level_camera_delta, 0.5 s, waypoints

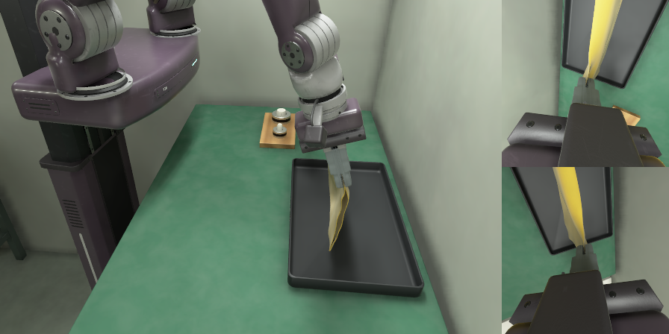R 146 357 508, 31 95 -3, 94 -31 -10, 2. L 171 362 754, 38 92 -3, -92 39 11, 2. Base. Camera 552, 0 55 83, 100 1 0

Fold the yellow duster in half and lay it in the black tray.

R588529489500500495498 L586530487499500494498 B500500500
